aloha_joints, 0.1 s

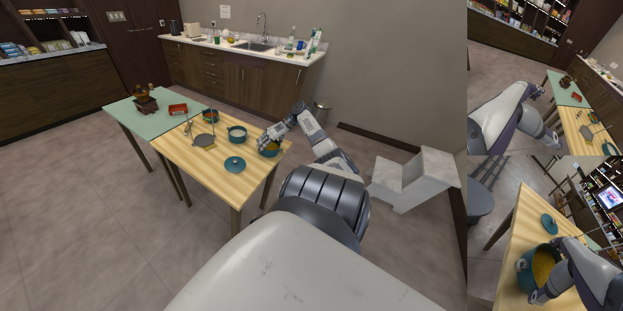R joints -13 58 41 62 92 -98 -107, 328 -663 39, 18 -2 -98, 44 90 6, 96, tips 16 -11 122, 21 110 121, 4 109 125, -13 106 121, -28 103 103. L joints 59 20 -12 105 56 -88 72, 607 93 427, 10 -86 -49, -99 -14 4, 96, tips 15 12 123, 21 -106 124, 4 -106 125, -13 -107 122, -28 -104 102. Torso joints 680. Base. Head -52 45. Camera 100 -63 594, 44 -55 -71, -78 -62 0
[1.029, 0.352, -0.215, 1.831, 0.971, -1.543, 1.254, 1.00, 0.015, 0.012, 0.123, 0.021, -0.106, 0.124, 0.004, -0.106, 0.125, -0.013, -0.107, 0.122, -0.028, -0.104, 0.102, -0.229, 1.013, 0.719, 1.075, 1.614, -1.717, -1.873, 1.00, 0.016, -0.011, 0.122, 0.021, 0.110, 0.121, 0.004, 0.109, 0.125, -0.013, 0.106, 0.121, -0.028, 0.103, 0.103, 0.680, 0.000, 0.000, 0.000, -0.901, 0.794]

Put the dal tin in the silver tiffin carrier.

[1.030, 0.352, -0.215, 1.832, 0.971, -1.544, 1.254, 1.00, 0.015, 0.012, 0.123, 0.021, -0.106, 0.124, 0.004, -0.106, 0.125, -0.013, -0.107, 0.122, -0.028, -0.104, 0.102, -0.228, 1.014, 0.721, 1.074, 1.617, -1.720, -1.872, 0.94, 0.015, 0.005, 0.125, 0.020, 0.100, 0.124, 0.004, 0.095, 0.126, -0.012, 0.098, 0.123, -0.028, 0.103, 0.103, 0.680, 0.000, 0.000, 0.000, -0.901, 0.794]
